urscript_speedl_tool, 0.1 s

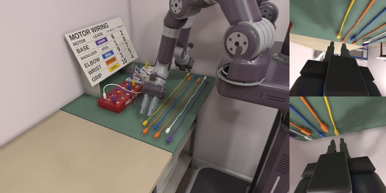R 233 512 1123, 35 70 62, -87 -1 50, 17. L -14 512 697, -36 71 -61, 87 1 -50, 25. Base. Camera 565, -2 53 85, 100 4 0

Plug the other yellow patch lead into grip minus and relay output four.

speedl(in_tool([0.029, -0.001, 0.063, 0.00, 0.02, 0.06]), a=5) # right
rq_move(213) # right
speedl(in_tool([0.037, -0.001, 0.064, 0.00, 0.00, 0.00]), a=5) # left
rq_move(216) # left
set_base([0.000, 0.000, 0.00])
